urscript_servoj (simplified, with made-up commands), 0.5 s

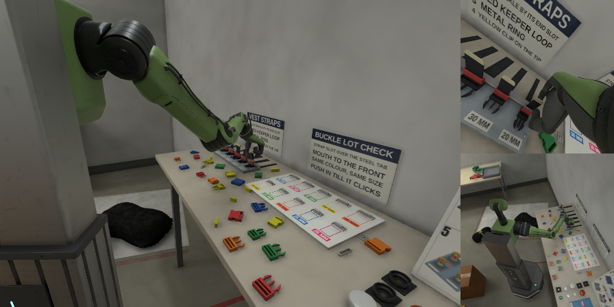R joints 30 33 61 -69 51, 572 -530 63, 1 -1 -100, 47 -88 1, 10, tips 18 28 107, 18 63 108, 7 44 66, -11 42 57. Torso joints 750. Base. Camera -478 -378 439, 95 -3 -32, -3 -100 1
servoj([0.5203, 0.5736, 1.0626, -1.2065, 0.8880])
rq_move(228)
set_thumb([0.018, 0.028, 0.107])
set_index([0.018, 0.063, 0.108])
set_middle([0.007, 0.044, 0.066])
set_ring([-0.011, 0.042, 0.057])
set_torso([0.750])
set_base([0.000, 0.000, 0.0000])

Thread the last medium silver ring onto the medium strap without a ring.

servoj([0.6557, 0.6393, 1.0334, -1.5639, 1.0745])
rq_move(226)
set_thumb([0.018, 0.028, 0.106])
set_index([0.017, 0.066, 0.107])
set_middle([0.006, 0.044, 0.074])
set_ring([-0.010, 0.041, 0.065])
set_base([0.000, 0.000, -0.0001])
